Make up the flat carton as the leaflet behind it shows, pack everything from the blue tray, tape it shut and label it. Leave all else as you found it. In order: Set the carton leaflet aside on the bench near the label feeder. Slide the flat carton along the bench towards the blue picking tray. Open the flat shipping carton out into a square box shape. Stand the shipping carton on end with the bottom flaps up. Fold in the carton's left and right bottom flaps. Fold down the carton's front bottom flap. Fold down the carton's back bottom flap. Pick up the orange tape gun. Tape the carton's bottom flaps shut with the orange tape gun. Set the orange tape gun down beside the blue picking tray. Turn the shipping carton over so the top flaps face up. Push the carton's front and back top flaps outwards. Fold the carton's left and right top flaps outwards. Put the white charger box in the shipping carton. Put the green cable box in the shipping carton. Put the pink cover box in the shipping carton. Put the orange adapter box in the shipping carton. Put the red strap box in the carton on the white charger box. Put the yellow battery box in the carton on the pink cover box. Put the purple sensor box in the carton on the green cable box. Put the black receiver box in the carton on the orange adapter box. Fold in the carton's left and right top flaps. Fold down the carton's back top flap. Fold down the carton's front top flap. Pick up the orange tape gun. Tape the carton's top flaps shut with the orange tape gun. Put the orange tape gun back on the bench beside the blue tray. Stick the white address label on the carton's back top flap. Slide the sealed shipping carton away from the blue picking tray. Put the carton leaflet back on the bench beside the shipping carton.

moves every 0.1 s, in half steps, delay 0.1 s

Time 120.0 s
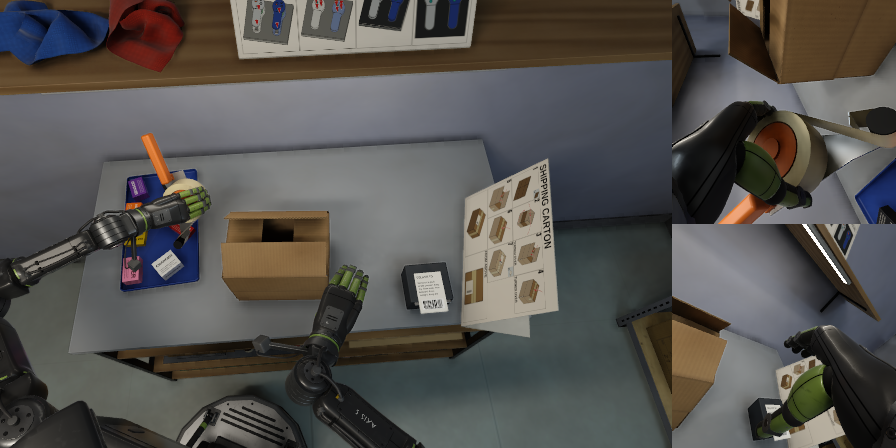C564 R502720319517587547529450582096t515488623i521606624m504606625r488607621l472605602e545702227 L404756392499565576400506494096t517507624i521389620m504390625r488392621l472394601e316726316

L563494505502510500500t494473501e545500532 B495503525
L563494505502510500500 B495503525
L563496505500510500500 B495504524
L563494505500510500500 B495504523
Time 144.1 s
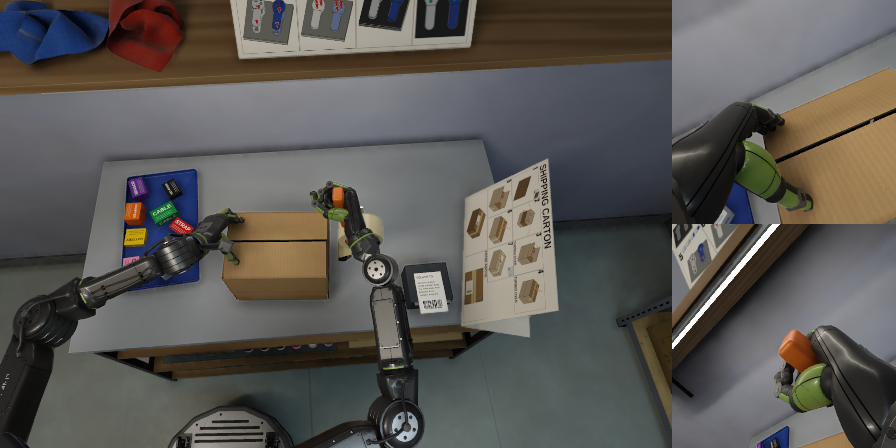C564 R491706372408505539537480591000t518545616i520538595m505537567r489532563l480530568e532731258 L442753365534594505500505400096t517510623i521397625m504397625r488396622l472398603e356723305

Lt495504498
L497520496t497502500i500503501r498502500
L497526496t498488503i500509503m500505501r499501500
L497530496t499474503i499515503m500509500r500501500
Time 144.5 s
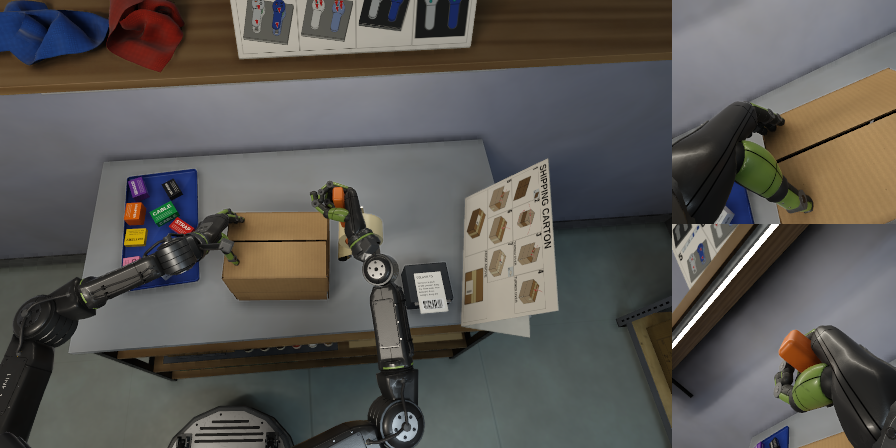C564 R491706372408505539537480591000t518545616i520538595m505537567r489532563l480530568e532731258 L442754365534594505500505400096t516510624i521400626m504398625r488396621l472398603e356723305

L497530496t500466503i499516502m500510500
Lt499476503i500506501m500508501
Lt498492502i500496500m500504501
Lt497502500i500491499m500502501
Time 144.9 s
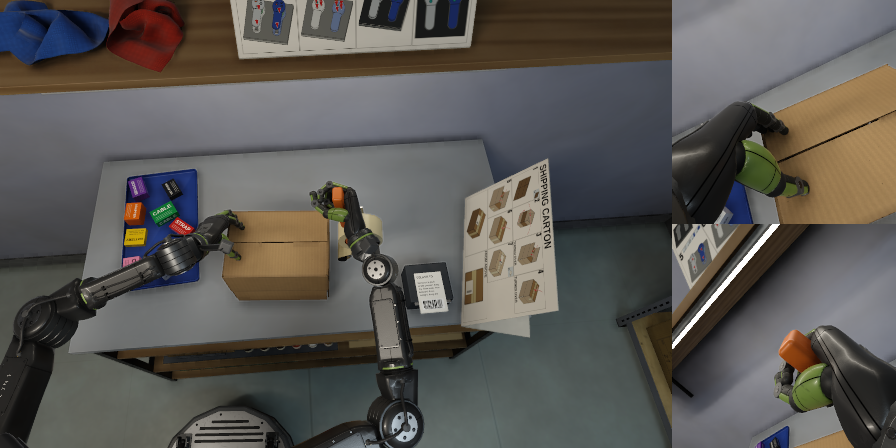C564 R491706372408505539537480591000t518545616i520538595m505537567r489532563l480530568e532731258 L442755365535594504500504400071t518492627i521412628m505400625r488394621l472398603e356724305

R496498499 Lt497508499i500491498m500500501
R486496500500500500500 Lt497510498i500493498
R474496502501500504500e493518507 Lt497511498i500494499m499498501
R468496503499500508500 Lt497511498m499497500
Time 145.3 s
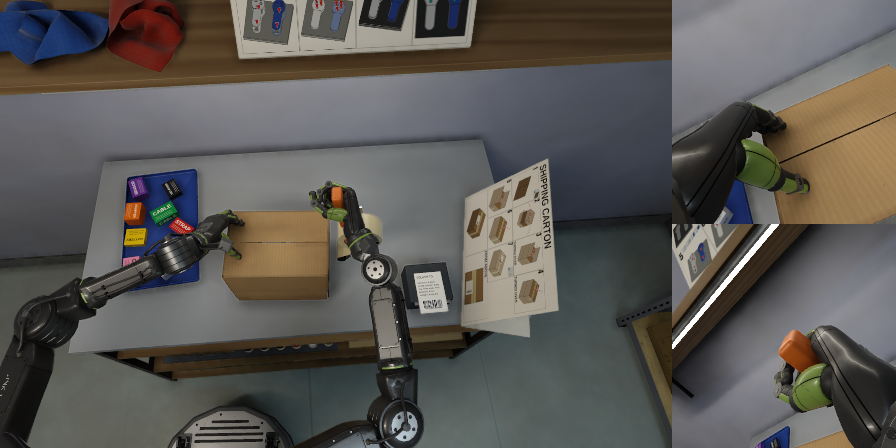C564 R489706372408502539538480591000t518545616i520538595m505537567r489532563l480530568e531733259 L442755365535594504500504400079t518496627i521402626m505402625r489396621l472398603e356724305

R470498502499500508500 Lt497510498i500497500
R480496499 Lt497507498
Lt497506498m499497500
hold
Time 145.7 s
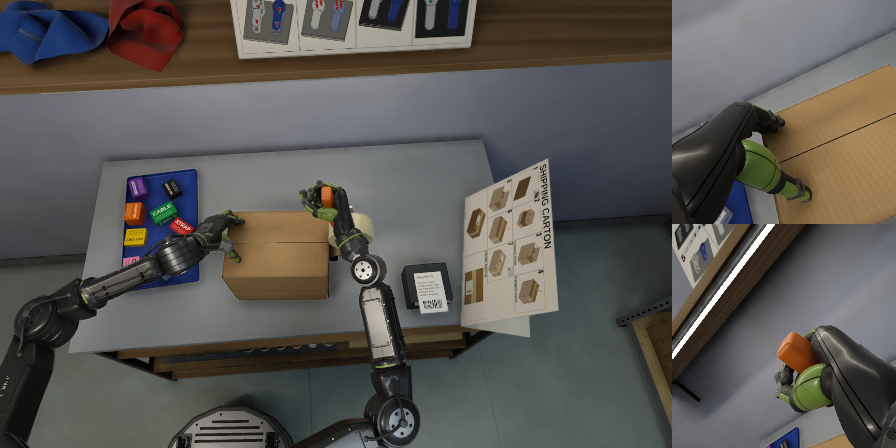C564 R485706372408500539538481590000t518545616i520538595m505537567r489532563l480530568e530734260 L442755365534594504500505400087t517503625i521401626m504401625r488395621l472398603e356724305

Lt498505499i500498499
R494490501
R496472501
R494452499 Lm500497500
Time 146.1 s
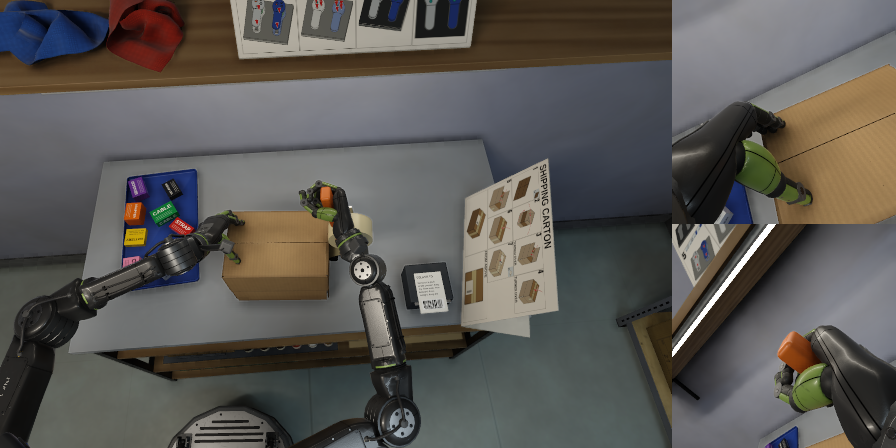C564 R485705372408500539538481591000t518545616i520538595m505537567r489532563l480530568e530733260 L442755365534594505500505400088t517505625i520402627m504401625r488395621l472398603e356724305

R494440499
R492442499
R480458499498500498500
R465474499499500492500
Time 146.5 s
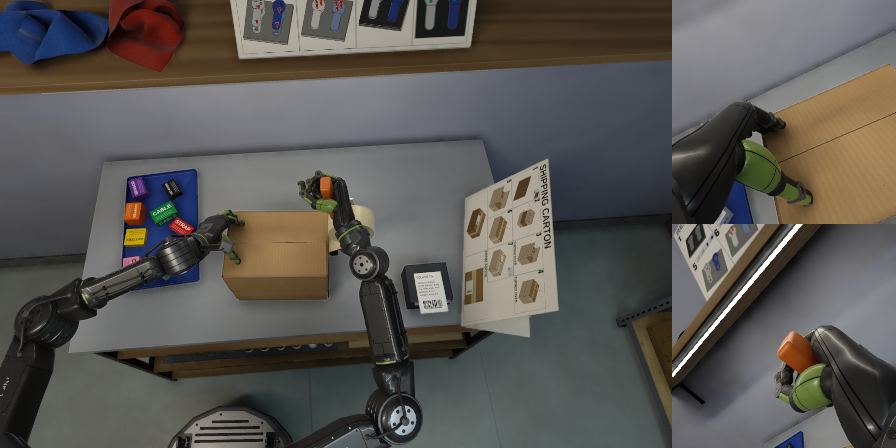C564 R485695372408501539538481591000t518545616i520538595m505537567r489532563l480530568e531727262 L442755365534594505501505400089t518506625i520403627m505399625r489395621l472398603e356724305

R457486498500500488500
R454496501498500486500
R456500500498500486500
R455506498500500486500e499482504
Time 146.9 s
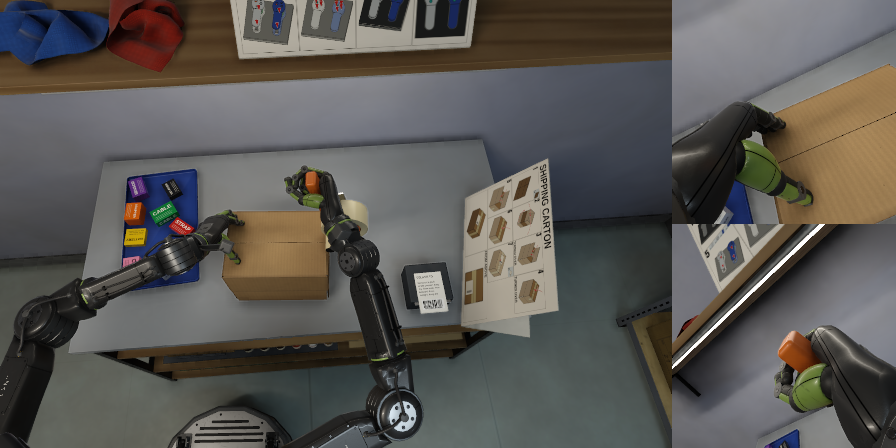C564 R476693372408511538535477591000t518545616i520538595m505537567r489532563l480530568e530722264 L442755365534594504500505400089t518506625i520403627m505399625r489395621l472398603e356724305

R458512500500500486500e499482504
R458514500500500486500e499480506
R458514500498500484500
R458514500498500486500
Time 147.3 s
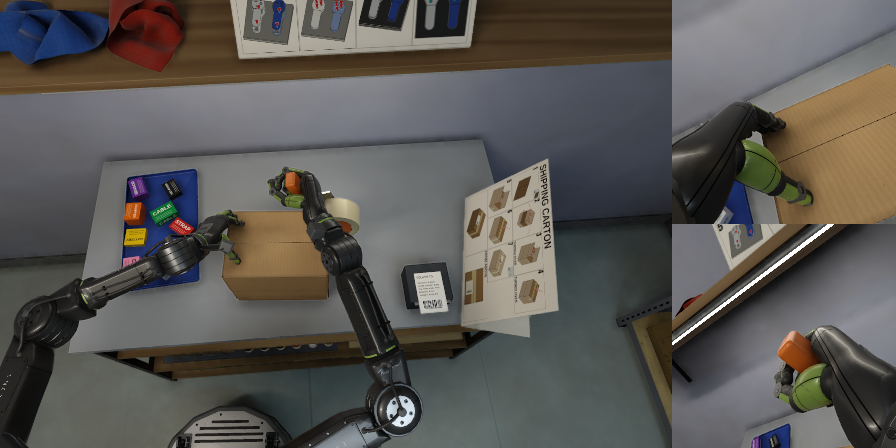C564 R467696372410523538532472591000t518545616i520538595m505537567r489532563l480530568e529717265 L442755365534594504500505400089t518505625i520403627m505399625r489395621l472398603e356724305

R456512500500502488500
R451512499500502488500
R449514499500500488500
R449516499500500488500
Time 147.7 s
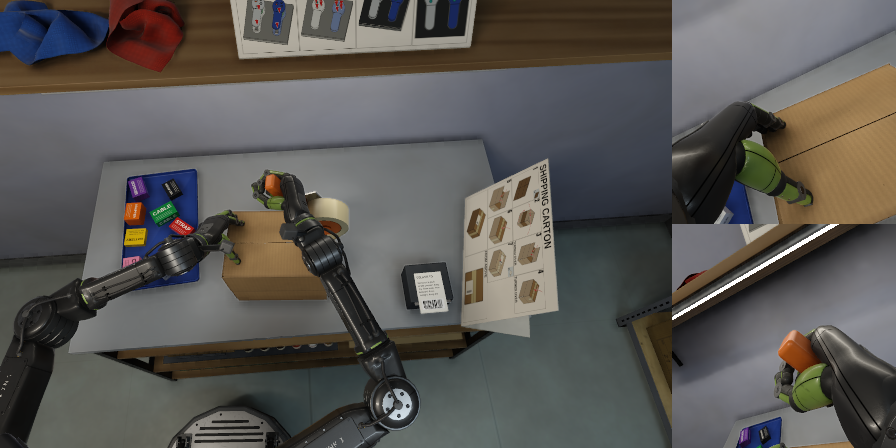C564 R458700372414533539529469591000t518545616i520538595m505537567r489532563l480530568e527714268 L442755365534594505500505400090t518506625i520403627m505399625r489395621l472398603e356724305

R445516500498500488500
R445516500498500488500
R445516500500500488500
R449514499501500490500e483500523
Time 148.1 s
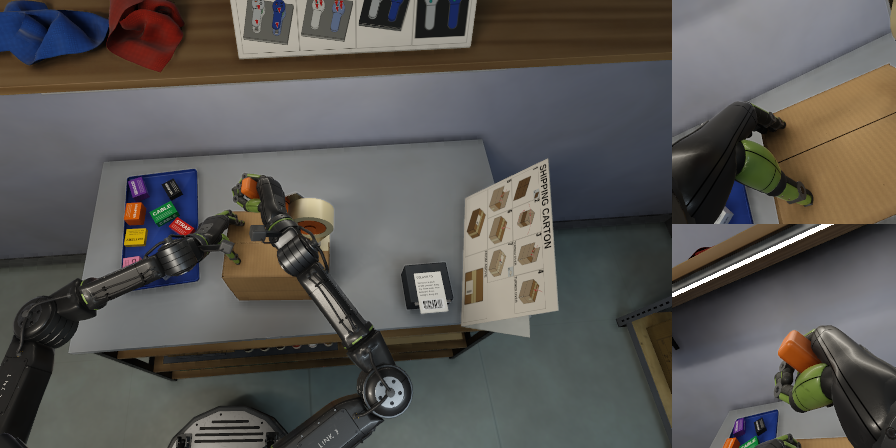C564 R447704372418542539526467591000t518545616i520538595m505537567r489532563l480530568e524714274 L442755365534594505500505400090t518506625i520403627m505399625r489395621l472398603e356724305

R470506500e490498514
R490500499e497500505
Re500502500
hold
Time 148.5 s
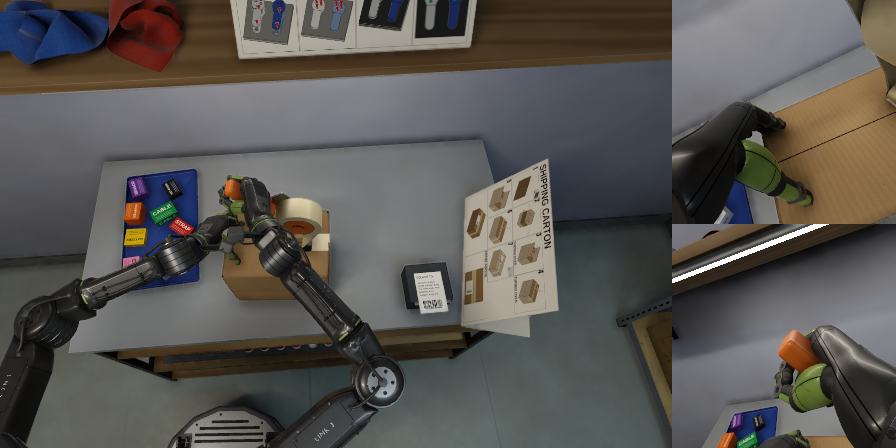C564 R441706372419544539524465591000t518545616i520538595m505537567r489532563l480530568e522714276 L442755365534594505500505400090t518506625i520403627m505399625r489395621l472398603e356724305

L499514494
R498500500 L504486487496502503500e504470501
Re500502500 L510460474501506508500e504438501
L516454453512510512500t499502499i501495498e502434500
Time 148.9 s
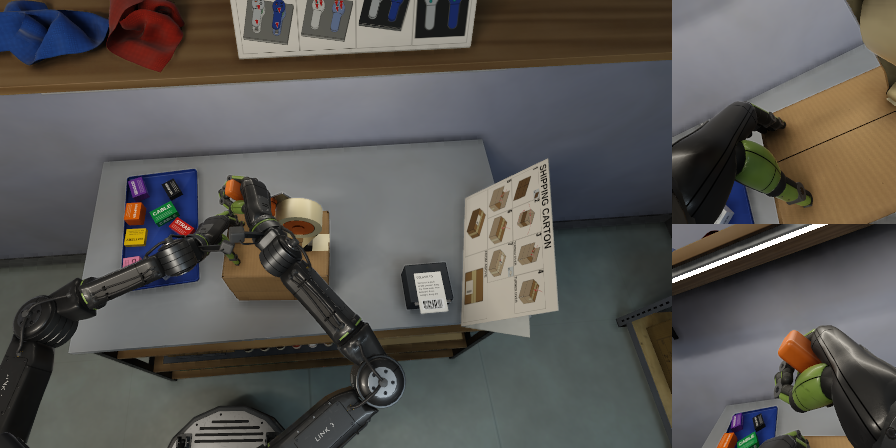C564 R442706373419545539524466591000t518545616i520538595m505537567r489532563l480530568e522714276 L443752363531595504498505400092t516507624i520403627m504398625r488397622l472398603e356718306

L514474431517514520500e502456498
R497496492500500502500 L513484423520516523500e508470497
L514488425521518523500e512472496
R498498498 L514490431521518521500e516476496
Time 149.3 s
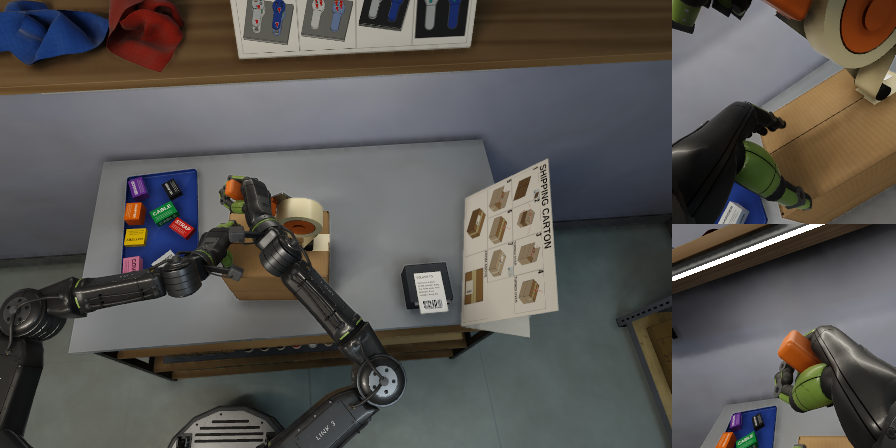C564 R442706372419545539524466591000t518545616i520538595m505537567r489532563l480530568e523714276 L446748350519597514487517402093t515509624i521402627m504398625r488397622l472398603e357709305

L511494438521516519500e514482496
L510502454522518511500e504504499
L508510471524520501500e488520504
L504518485523520493500
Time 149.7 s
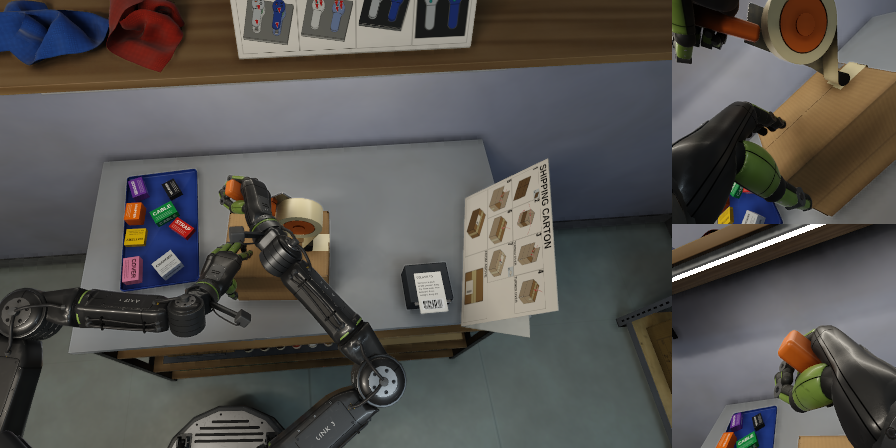C564 R442706372419545539524466591000t518545616i520538595m505537567r489532563l480530568e522714276 L448748338512594531470533411094t515509624i521402627m504398625r488397622l472398603e358709305

L503520493525522488500
L503524495524524486500
L503522495524522486500
L503522495524522486500
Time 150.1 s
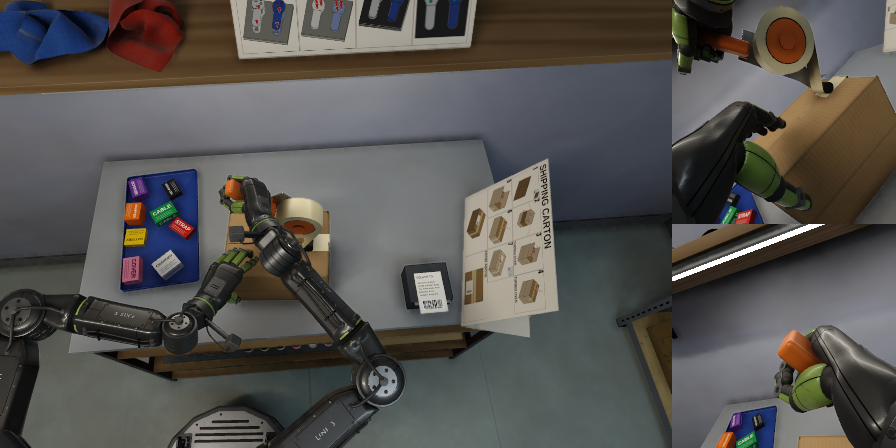C564 R442706373419545539524466591000t518545616i520538595m505537567r489532563l480530568e523714276 L450752338525587543461550422094t515509624i521402627m504398625r488397622l472398603e351716306

L505522495524524486500
L504524497522522487500
R496498499 L502526498520518487500e475546495
R494498499501500504500 L500534500515514492500e487538496
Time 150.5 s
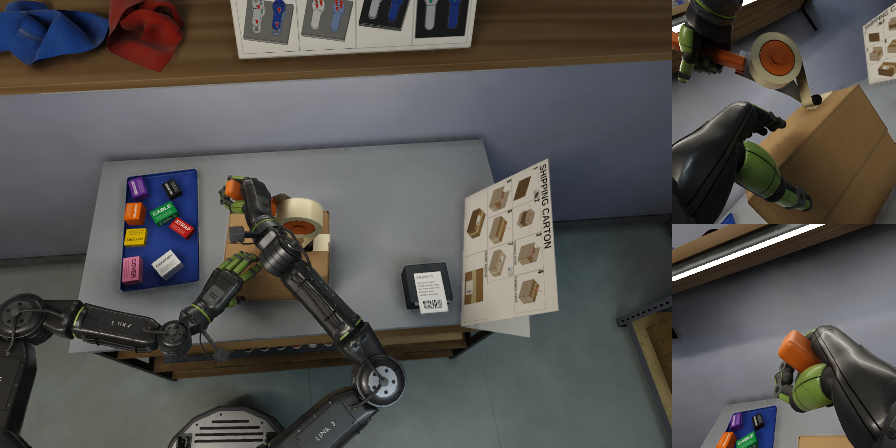C564 R442706373419545539524466591000t518545616i520538595m505537567r489532563l480530568e523714276 L452758338541575552455566440094t515509624i521402627m504398625r488397622l472398603e345726305

R493496497501500506500 L499540504510508497500
R492496497499500508500 L499544506
R492494497499500508500 L499542506
L499530504i500496499
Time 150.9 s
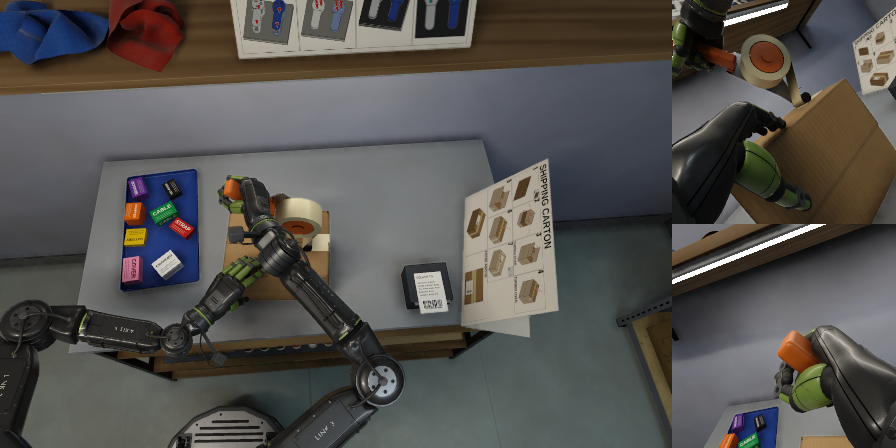C564 R441705372418543539525466591000t518545616i520538595m505537567r489532563l480530568e522715276 L452767339546570555455571447096t515509624i521397625m504396625r488397622l472398603e344734304

Lm500501501
hold
Li500504501m500505501
R498502500 Li501506502m500507502
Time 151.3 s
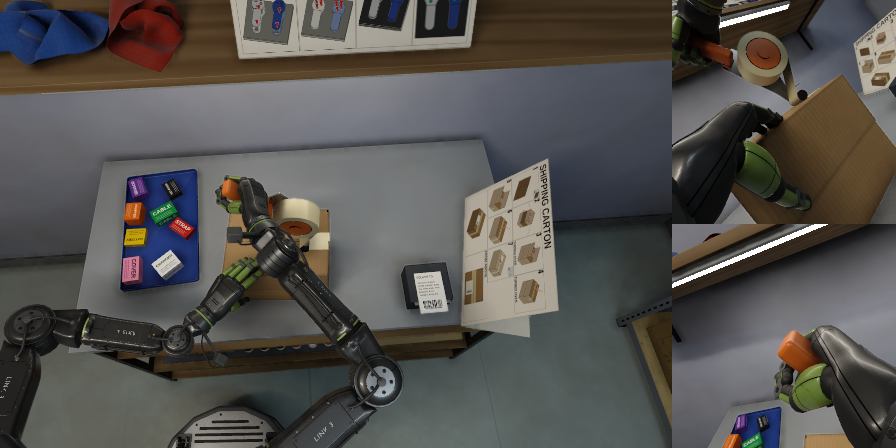C564 R440705372418543538525466591000t518545616i520538595m505537567r489532563l480530568e522715276 L452768340546569556455572448096t515509624i521393624m504393624r488395621l472398603e344735304

R474502500 Li501507502r500503501
R443504500 L500512500494500503500i501508502m500509502
R425504501500500502500e467514539 Li501508503m500509502r500503501
R421506501e462514542 Li501509503m500510502r500503501
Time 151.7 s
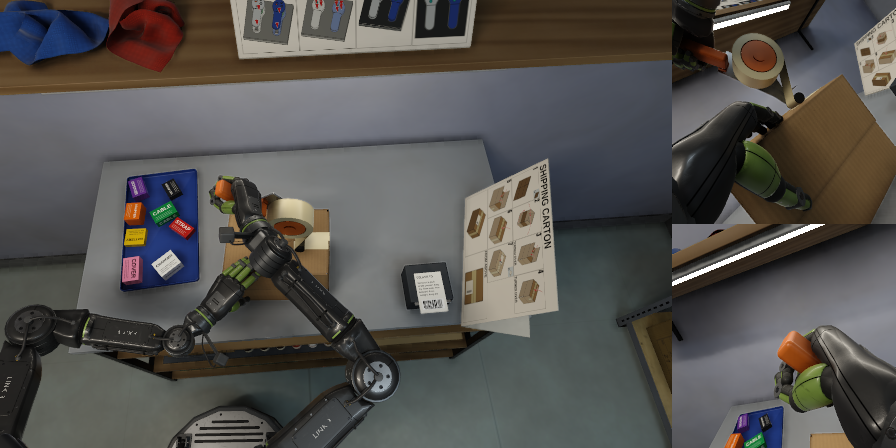C564 R433706372418543538525466591000t518545616i520538595m505537567r489532563l480530568e517716282 L452767340547569556455573448096t515509624i521394624m504393625r488396621l472398603e344735304

R421504501500500502500e460516542 Lm500510502
R423506499e456514543 Li501510503m500510502r500503500
R423504499500500502500e455512539 Lm500511501
R423506501e451512539 Li501511503m500512501
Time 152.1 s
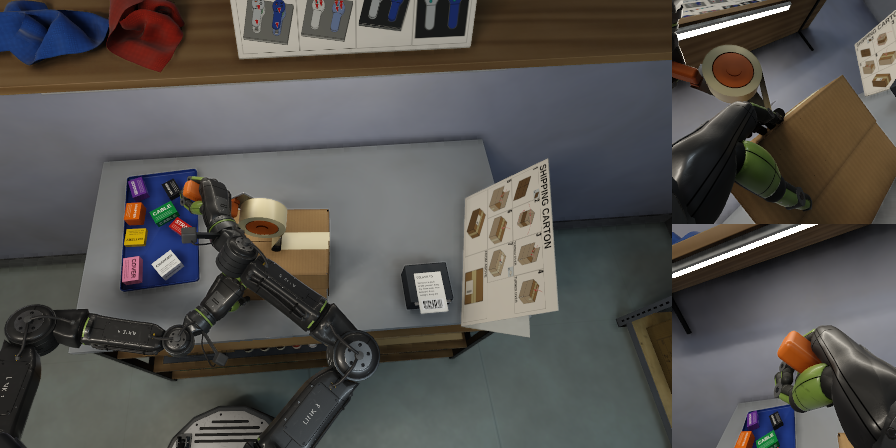C564 R416707372420546538524465591000t518545616i520538595m505537567r489532563l480530568e508717290 L452767340547569556455573448096t515509624i521395624m504394625r488397621l472398603e344735304

R423504501500500502500e447512538 L500516498
R423504501e445512536 Li500511503
R423504501501502504500e442512534 Lm499512502r500502501
R423506501500502502500e442510531 Li500511503
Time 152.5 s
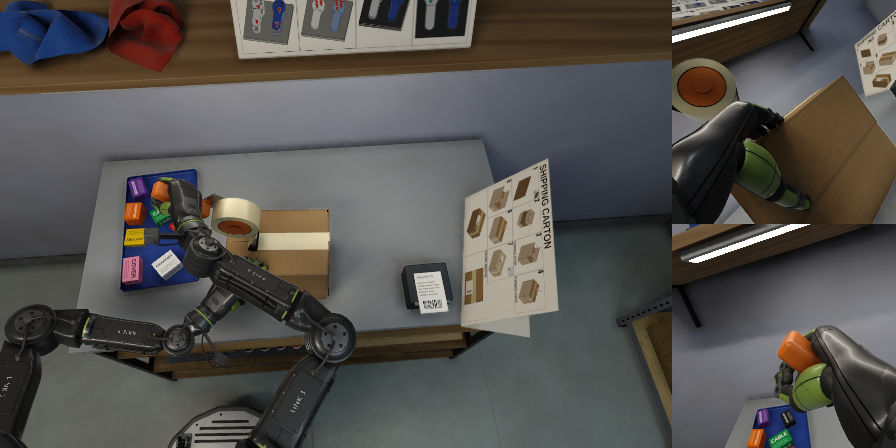C564 R398709373421548539523464591000t518545616i520538595m505537567r489532563l480530568e496717298 L452767340547568556456573448096t515509624i521396625m504396625r488397621l472398603e344736304

R423504499e439508529 L500518500i500512503
R425506499500500502500e439508525 Li501512503m500513501
R433510499499500496500e440502521
R443516500500500488500e448496516 Li501512503
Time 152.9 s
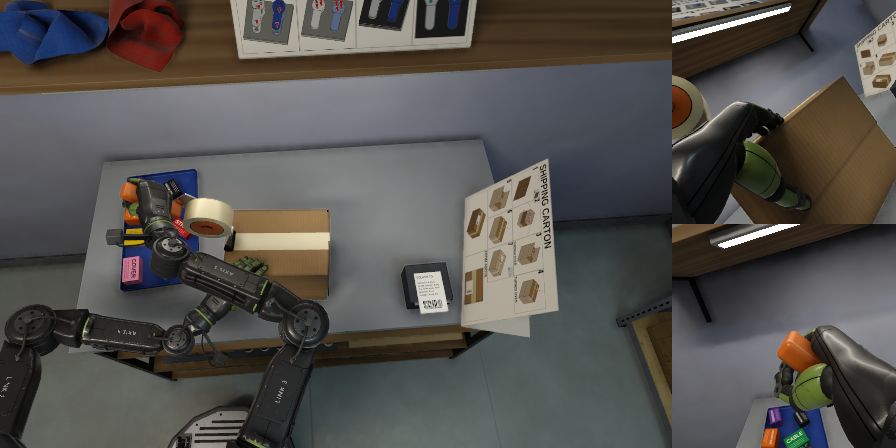C564 R383711372423551538521464591000t518545616i520538595m505537567r489532564l480530568e483717303 L452767340547568556456573448096t515509624i521397625m504397625r488398622l472398603e344735304

R454516501501500482500e457486510 Lr500501500
R461518497501500476500e461474508
R467518497501500478500e459478508 Li500512503
R469522498499500480500e466490505 Lm500513501
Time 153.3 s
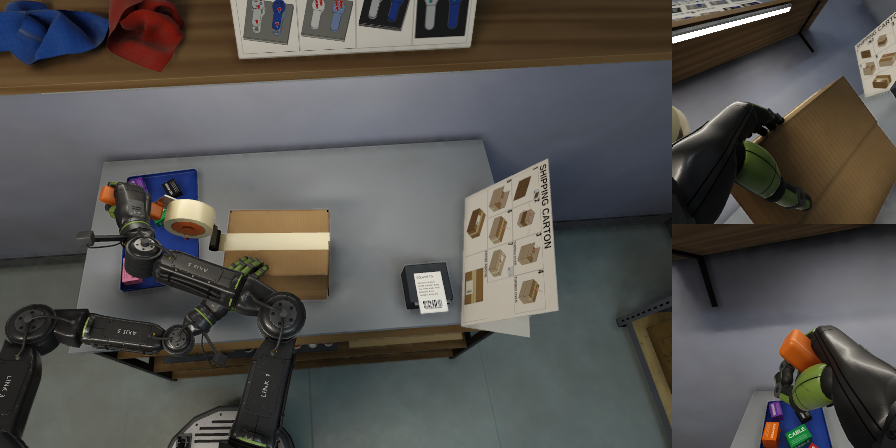C564 R374715373429560538517461591000t518545616i520538595m505537567r489532564l480530569e474714305 L452767340547568556456573448096t515509624i521397625m504397625r488398622l472398603e344735304

R478532499500500484500e474500504 Lr499500500
R488534498500500488500e484504502 Li500513503
R495524497e492504501
Re496496501
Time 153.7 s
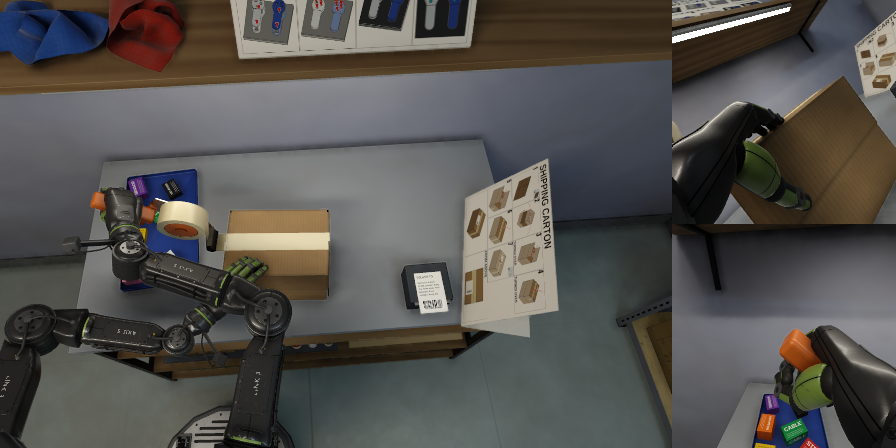C564 R370724373434565538514460591000t518545616i520538595m505537567r489532564l480530569e470716306 L452767340547568556456573448096t515509624i521397625m504397625r487398622l472398603e344735304

Lr500499500
R502496498499500494500 Li500513503m499513502
hold
R502496500
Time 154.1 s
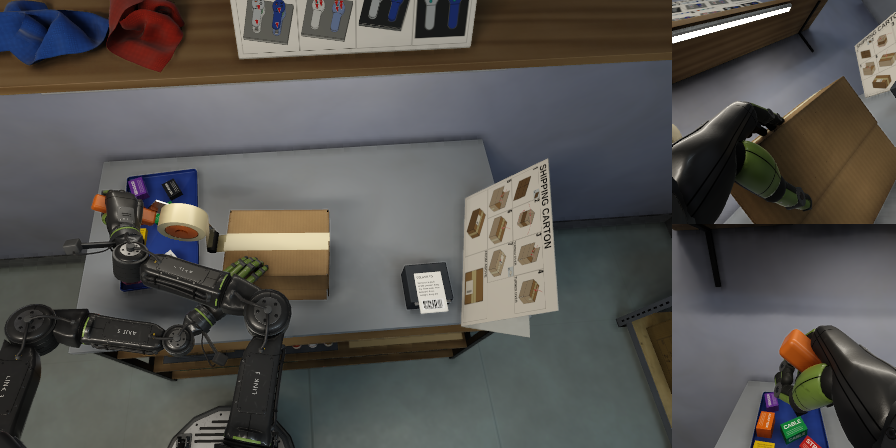C564 R370723373435565538514460591000t518545616i520538595m505537567r489532564l480530569e470715306 L452767340547568556456573448096t515509624i521397625m504397625r487397622l472398603e344735304

R512498498499500492500
R524500499499500490500
R532500497499500490500
R530500498499500492500 Li500514503
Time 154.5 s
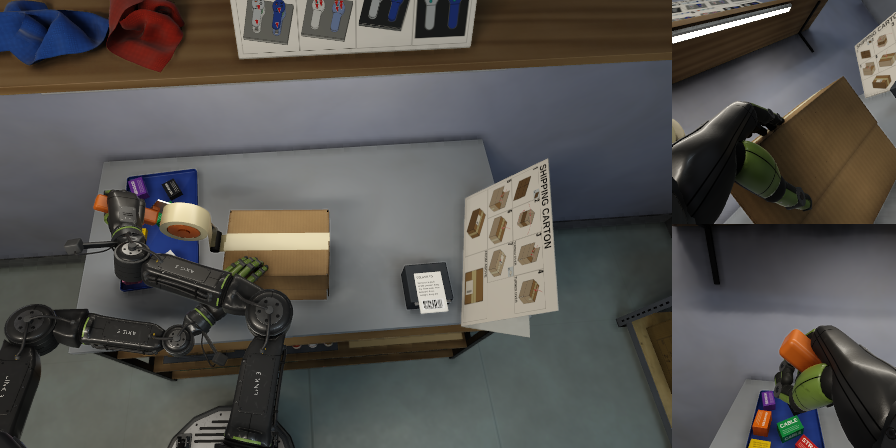C564 R374724373437567538512460591000t518545616i520538595m505537567r489532564l480530569e473715306 L452767340547568556456573448096t515509624i521397625m504397625r487397622l472398603e344735304

R520500499 Lm500514501
R510500499
Rm500503497r502503497
R504496499501500492500r503503497
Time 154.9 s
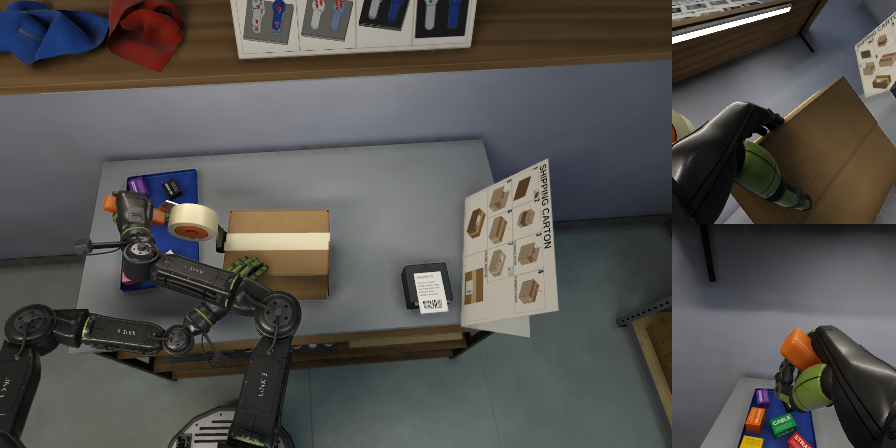C564 R376724373436567538512460591000t518545616i520538595m505537567r490532564l480530569e475716305 L452767340547568556456573448096t515509624i521397625m504397625r487397622l472398603e344735304

Rr503503496
R504496497t503525484m500502496r503502495
R510496497499500494500t502526483m500502495r501502494e508492497
R518496497t501526482m499502495r499501493e516494496
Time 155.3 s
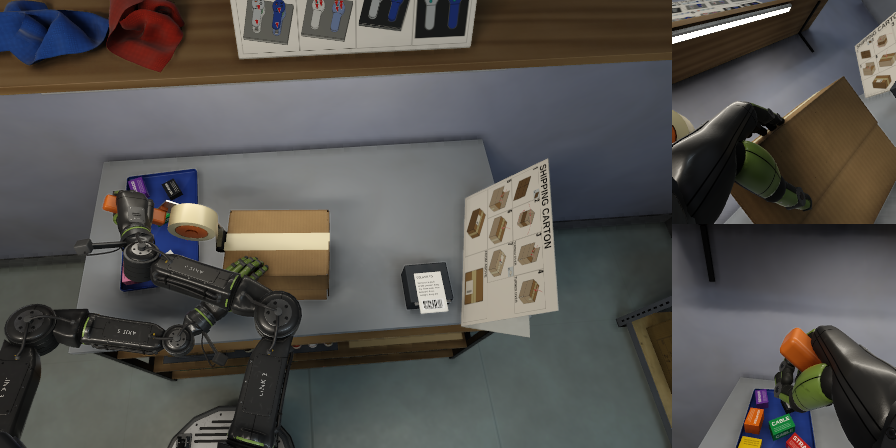C564 R376724373437568538512460591000t518545615i520538595m506538567r493533565l481530569e476715305 L452767340547568556456573448096t515509624i521397625m504397625r487397622l472398603e344735304

R516498498e514492496
Re506488497 Lm499514501
hold
Rm500503497r498502496 Lm499513501
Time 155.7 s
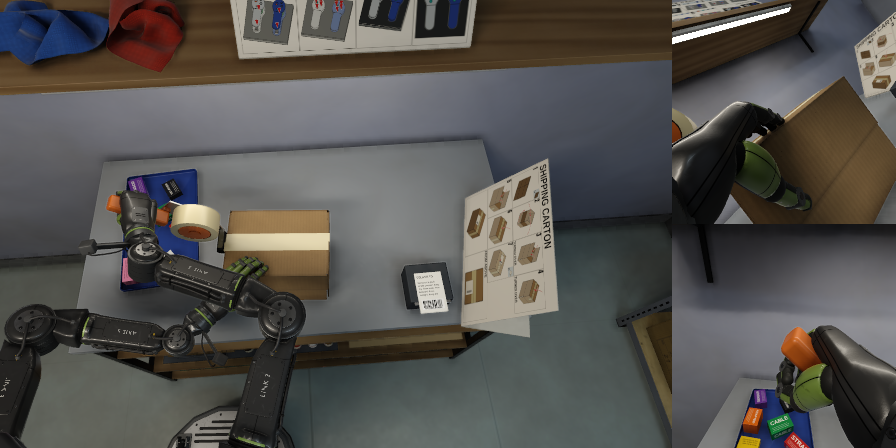C564 R378725373437567539513460591000t517546614i520538595m505538567r492532565l481530569e477716305 L452767340548568556456573449096t515509624i521397625m504397625r487397622l472398603e344736304

R506494499r497502495
R512496500m501502496r497501495
R520498499t507523485r498501494
R518498499t508515491m500502494r498501493
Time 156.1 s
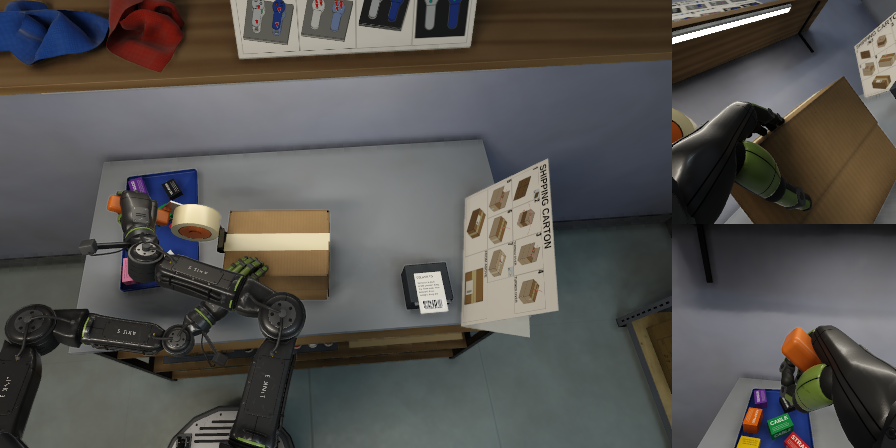C564 R379724373436567539513460591000t511554609i519534595m506538567r490532566l480530570e478716304 L452767340548568556456573449096t515509624i521397625m504397625r487397622l472398603e344736304

Rm500501494
hold
R508500499
hold
R508492499500500484500
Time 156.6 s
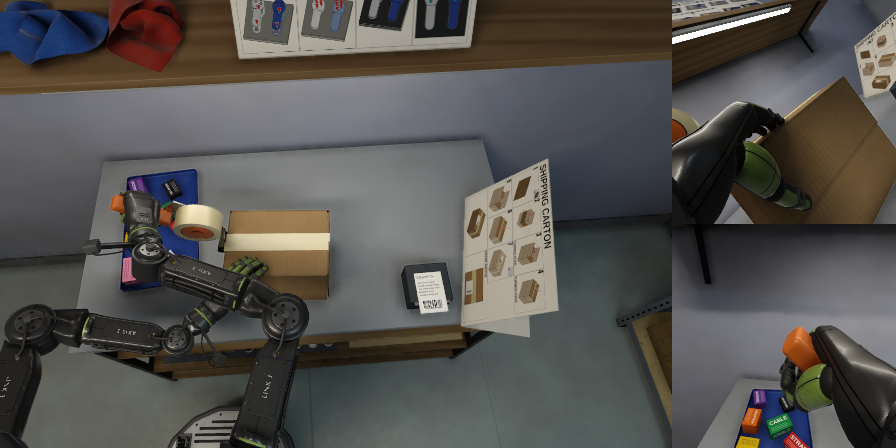C564 R380724373436566539513460591000t511553610i519534595m506538567r490532566l480530570e479716304 L452767340548568556455573449096t515509624i521397625m504397625r487397622l472398603e344736304

R506486499499500478500
R504502499499498478500 Li499514503
R506526499
R508542501500500486500
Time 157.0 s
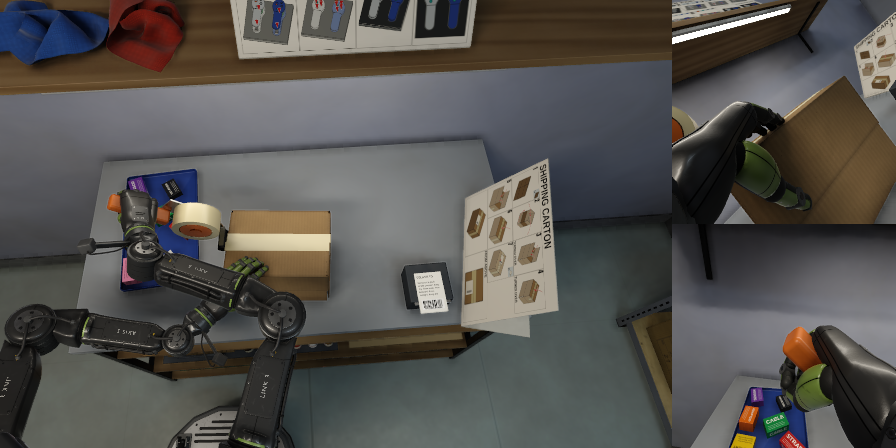C564 R379726372439570538511460591000t511553610i519534595m506538567r490532566l480531570e478715305 L453767340548568556455573449096t515509624i521397625m504397625r487397622l472398603e344736304

R508546501500500486500e500512500
R508548499e502516500
R508546499500500486500e502512500
R508530501e498500500
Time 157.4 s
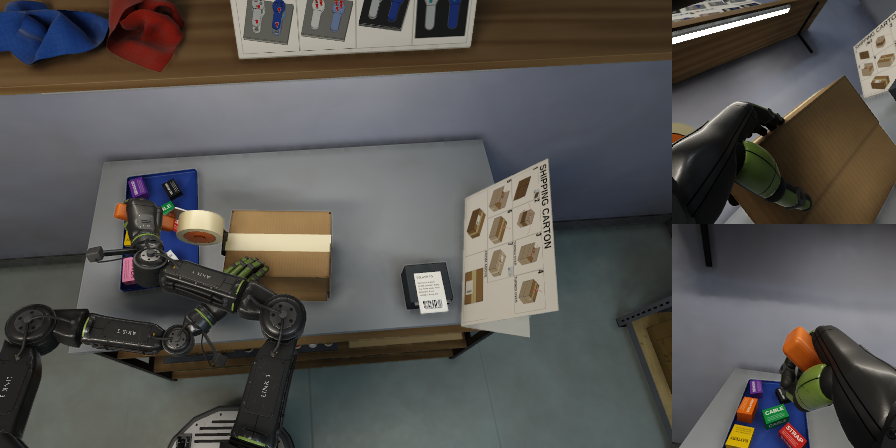C564 R379737372440570538510459591000t511553610i519534595m506538567r490532566l480531570e477721305 L453767340548568556455573449096t515509624i521397625m504397625r487397622l472398603e344736304

Re500492500
hold
hold
R498476500500500498500
R486452500499500510500e490488501
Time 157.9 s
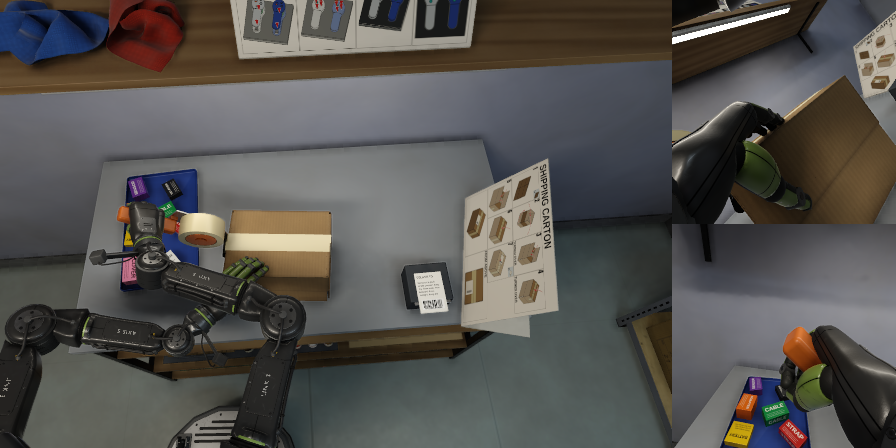C564 R378735373439569539512459591000t511553610i519534595m506538567r490532566l480531570e477722305 L453767340548568556455573449096t515509624i521397625m504397625r487397622l472398603e344736304

R476440499500500516500e486486502
R469440498499500518500e482490503 Lm498513500
R467440497499500520500e480494503
R471446498501500520500e480496503 Lm499513501
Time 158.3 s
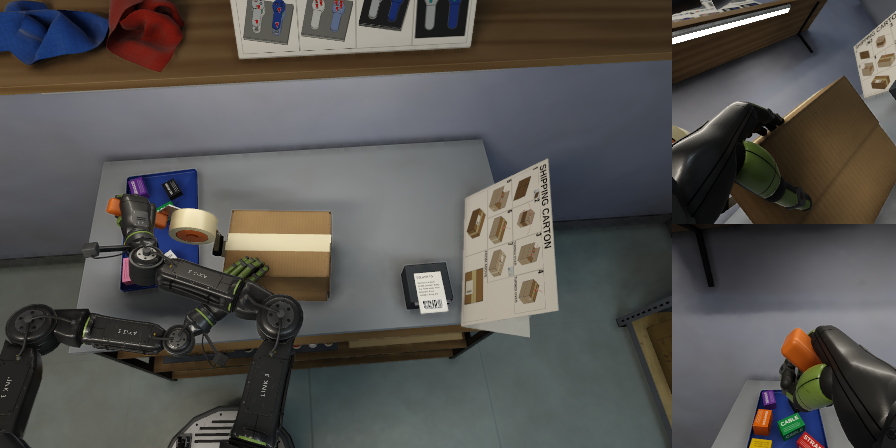C564 R372723373427557538519463591000t511553610i519534595m506538567r489532565l480530569e473722306 L453767340548568556455573449096t515509624i521397625m503397625r487397622l472398603e344736304

R482464499501500510500e486494502 L496520501
Re496494501
Re502496500
R502496498500500498500e500492500 Li500515503
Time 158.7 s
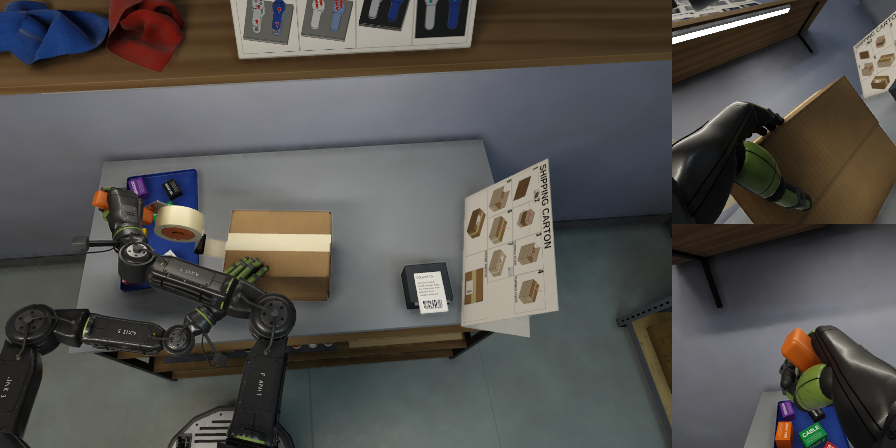C564 R370718373424552539521463591000t511553610i519534595m506538567r489532565l480530569e471722306 L453767340548568556455573449096t515509624i521397625m503397625r487397622l472398603e344736304

Re500494500
Lm500513501
R500492500 L496518499t500504499i500510502m500509502r501496500l500497498
R503454506499500506500e500484500 L495502491t500512495i500497499m500498497r501489495l501488492
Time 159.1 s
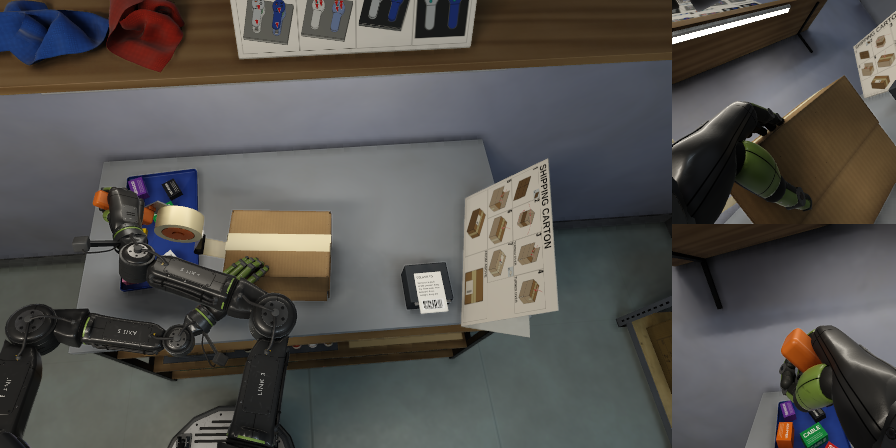C564 R370718373423551539521463591000t511553610i519534595m506538567r489532565l480530569e471722306 L453767340547568556455573449096t515509624i521397625m504397625r487396622l472397603e344736304

R505418509499500518500e498478502 L495484477t504521489i500487493m499491493r501485492l500484487
R510418513500502526500e496486503 L495472454t500517490i500485492m499489492
R510436511502502528500e498500500 L495466436500500502500t498510493i500484491m500486493r500491494l499493494
R507460509501502522500e494510501 L484474444507500509500t497503497i500490493m501487494r499493495l499496497
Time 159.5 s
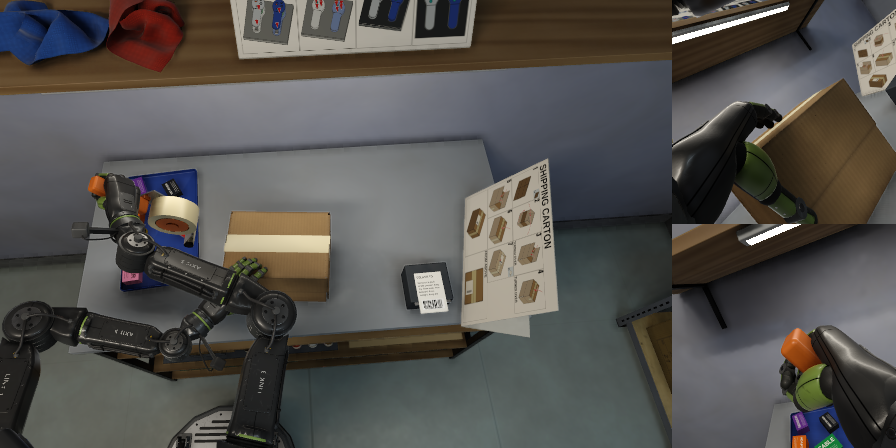C564 R371704376416538539528468591000t511553610i519534595m506538567r489532564l480530569e471720306 L452763333546570554454571446096t517528614i521385619m503388618r488382614l472384594e343732304

R505474505500502516500e492510501 L469478468514500516500l499497497
R503490504499502510500e496508501 L457484494519500522500m500494498
Re498506500 L447490514524500525500i500499499
R500500500500500502500e498504500 L444492520526502527500
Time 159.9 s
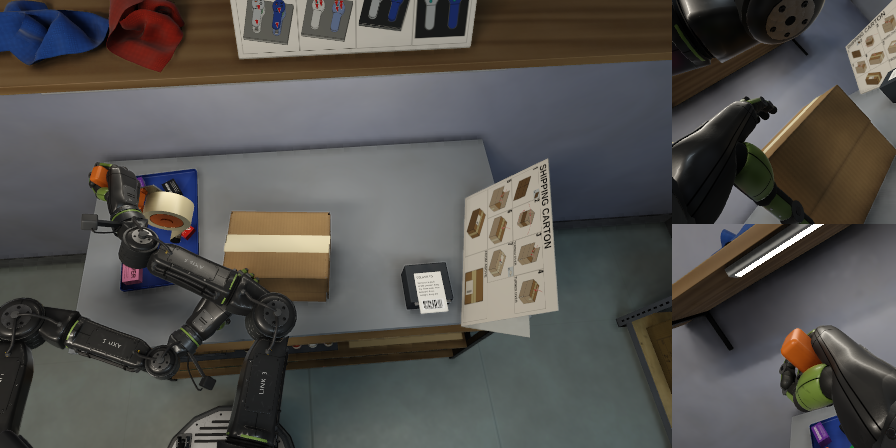C564 R372699378412526540533472590000t511553610i519534595m506538567r489532564l480530569e470723306 L444760329537569562445571455096t515530612i521378613m504377614r487376610l472382591e339725305

R500496498500500502500e502504498 L444488520526502527500
R500496498500500502500e502504498 L446488520526500527500
R502500500500500502500e496506501 L446494518526500527500
R502500500500502502500e496504501 L446492520526502527500
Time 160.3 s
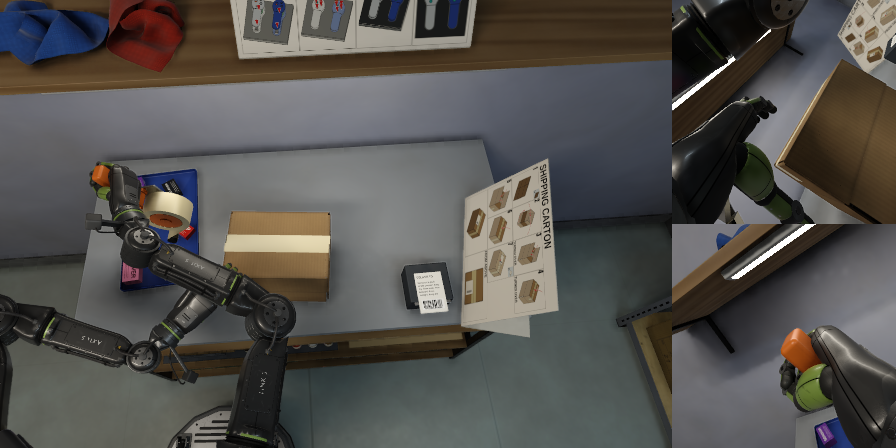C564 R372699379411522540534473590000t511553610i519534595m506538567r489532564l480530569e470726306 L432758334525561575431566469096t515530612i521377613m504376614r487376610l472382591e330717303

R502496498500500502500e498502500 L446490520526502527500
R500498498498500502500e498500500 L444492520526500527500
R502498500e496500501 L446492520526500527500
R502500498500500500500e498502500 L452490519526502527500
